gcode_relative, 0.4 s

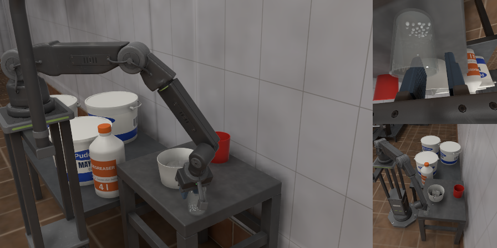R 358 -277 251, 9 49 -87, -99 17 0, 30. Camera -198 -1107 872, 52 77 -37, 83 -56 -3

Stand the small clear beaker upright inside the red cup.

G91 G1 X0.1 Y0.0 Z0.0 A0.0 B0.0 C0.5 S21.8
